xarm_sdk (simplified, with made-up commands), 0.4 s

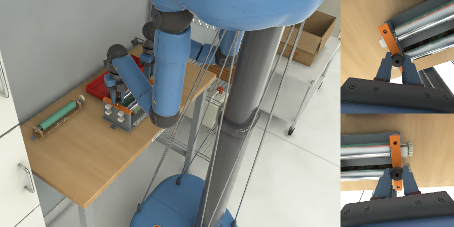R 363 -112 962, 0 0 -100, 12 -99 0, 26. L 362 108 961, 0 1 -100, -56 -83 -1, 25. Base. Camera -388 1014 1992, 35 -64 -68, -83 -55 9
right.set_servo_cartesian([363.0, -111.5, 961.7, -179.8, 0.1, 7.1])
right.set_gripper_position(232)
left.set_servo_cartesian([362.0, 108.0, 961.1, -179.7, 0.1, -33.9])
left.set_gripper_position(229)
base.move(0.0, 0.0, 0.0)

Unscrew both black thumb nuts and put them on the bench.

right.set_servo_cartesian([358.8, -141.4, 971.5, -179.7, 0.0, -5.5])
right.set_gripper_position(141)
left.set_servo_cartesian([377.6, 123.7, 976.0, -179.9, 0.1, -38.5])
left.set_gripper_position(149)
base.move(0.0, 0.1, 0.0)
